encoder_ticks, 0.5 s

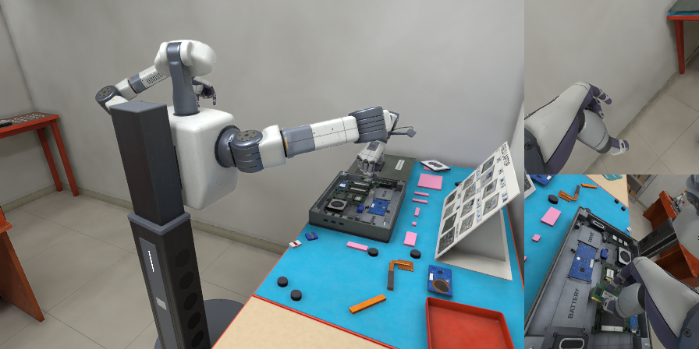R joints 104 50 -120 64 119 -112 -159, 504 -436 89, 0 -1 -100, -99 16 0, 7, tips 15 31 125, 16 60 126, 7 45 63, -10 43 56, -22 42 50. L joints 142 78 -110 117 96 -81 29, 460 341 304, 0 0 -100, -99 17 0, 51, tips 15 -2 125, 15 -92 125, 6 -43 75, -10 -40 66, -22 -39 59. Torso joints 602. Base. Camera -613 -786 628, 72 55 -41, 59 -81 -5
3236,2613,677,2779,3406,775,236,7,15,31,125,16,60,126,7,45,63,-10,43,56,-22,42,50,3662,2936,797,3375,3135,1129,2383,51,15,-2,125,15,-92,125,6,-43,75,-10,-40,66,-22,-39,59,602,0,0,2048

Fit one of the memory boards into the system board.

3253,2607,660,2918,3356,804,180,0,16,44,121,18,48,122,6,45,63,-10,44,56,-22,42,50,3663,2937,797,3375,3135,1129,2383,51,15,-1,125,15,-91,125,7,-43,74,-10,-40,66,-21,-39,60,602,0,0,2048
